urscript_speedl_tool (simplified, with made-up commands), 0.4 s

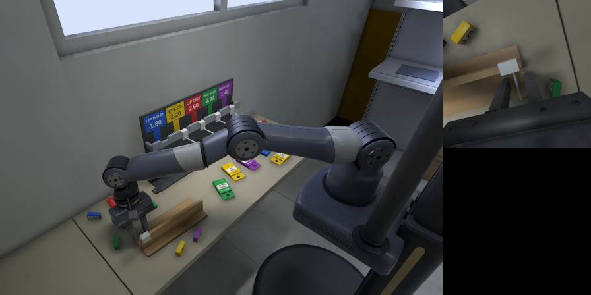R -230 698 501, 13 98 -14, -73 0 -68, 28. Base. Camera 737, 1 59 80, 100 -2 0

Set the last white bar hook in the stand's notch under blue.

speedl(in_tool([-0.002, 0.001, 0.000, 0.00, 0.00, 0.00]), a=5)
rq_move(255)
set_base([0.000, 0.000, 0.000])
